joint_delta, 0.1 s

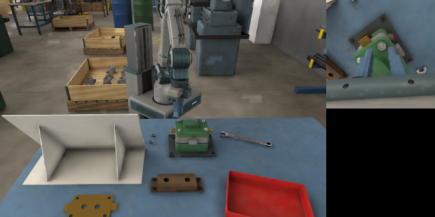R joints 32 8 -11 115 1 57 125, 358 -272 152, 0 -1 -100, -19 98 -1, 26. Torso joints 433. Base. Camera 837 -902 635, -57 64 -51, 75 66 -1

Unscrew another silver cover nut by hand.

R500501501497501502499500
